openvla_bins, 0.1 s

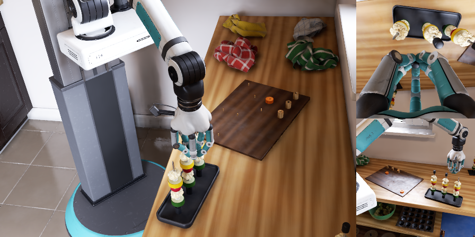R 41 87 1166, 8 80 59, 95 -24 20, 10, tips 0 -12 146, 11 -4 146, 7 10 146, -8 11 146, -12 -4 146. Base. Camera 1797, -8 -80 -59

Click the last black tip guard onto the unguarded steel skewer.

115 128 122 128 128 128 0 128 128 128 128 129 128 128 128 128 128 128 128 128 128 128 128 128 128
